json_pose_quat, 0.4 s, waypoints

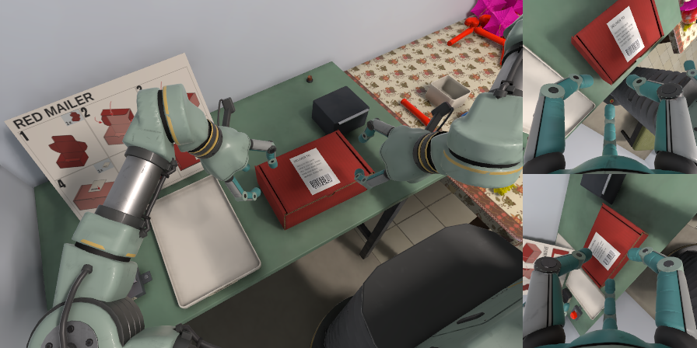R 398 -15 216, 61 -1 -79, -79 1 -61, 60, tips 0 -38 147, 33 19 146, -33 19 147. L 481 196 205, -5 -46 -89, -10 -88 46, 56, tips 0 36 147, 31 -18 147, -31 -18 146. Base. Camera 163 302 707, 52 -19 -83, -45 -89 -8
{"right": {"position": [0.398, -0.015, 0.216], "rotation": [0.228, -0.663, 0.674, -0.231], "gripper": 0.060, "thumb": [0.000, -0.038, 0.147], "index": [0.033, 0.019, 0.146], "middle": [-0.033, 0.019, 0.147]}, "left": {"position": [0.481, 0.196, 0.205], "rotation": [0.239, 0.970, -0.052, -0.011], "gripper": 0.056, "thumb": [0.000, 0.036, 0.147], "index": [0.031, -0.018, 0.147], "middle": [-0.031, -0.018, 0.146]}, "base": [0.000, 0.000, 0.000]}

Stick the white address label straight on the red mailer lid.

{"right": {"position": [0.394, -0.019, 0.216], "rotation": [0.228, -0.667, 0.671, -0.229], "index": [0.033, 0.019, 0.147]}, "left": {"position": [0.479, 0.199, 0.206], "rotation": [0.239, 0.970, -0.052, -0.012], "middle": [-0.031, -0.019, 0.147]}, "base": [0.000, 0.000, 0.001]}
